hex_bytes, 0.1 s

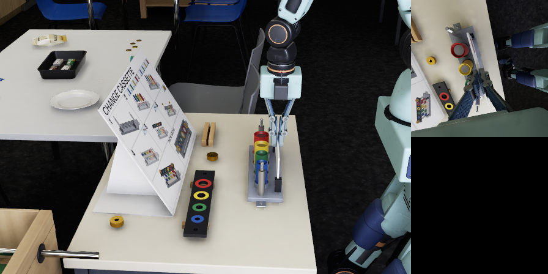R 170 642 1256, 0 100 4, 100 0 -8, 2. Base. Camera 1548, -1 45 89, 100 2 0

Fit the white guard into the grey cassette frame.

805817807800800800FFF800800800
